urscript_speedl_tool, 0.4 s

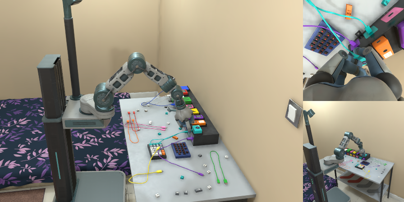R 241 1013 1585, 33 95 0, 93 -32 18, 0, tips 0 21 128, 13 0 160, 0 -19 96, -14 0 161. Base. Camera 1115, 1 46 89, 100 -2 0

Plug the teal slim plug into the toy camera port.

speedl(in_tool([-0.001, -0.003, 0.001, -0.11, -0.01, 0.00]), a=5)
rq_move(255)
set_thumb([0.000, 0.000, 0.000])
set_index([0.000, 0.000, 0.000])
set_middle([0.000, 0.000, 0.000])
set_ring([0.000, 0.000, 0.000])
set_base([0.000, 0.000, 0.000])
